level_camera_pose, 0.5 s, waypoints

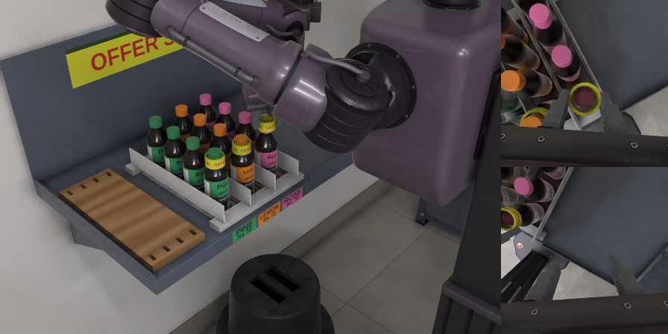R 98 496 1193, 0 100 0, 12 0 99, 64. L 23 592 1060, -10 90 42, 97 0 22, 39. Base. Camera 743, -1 56 83, 100 2 0
R525624548500600500512500599064 L506648515490590542597500522039 B500500500

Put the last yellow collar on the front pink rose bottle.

L506653515490590542597500522054 B499499500
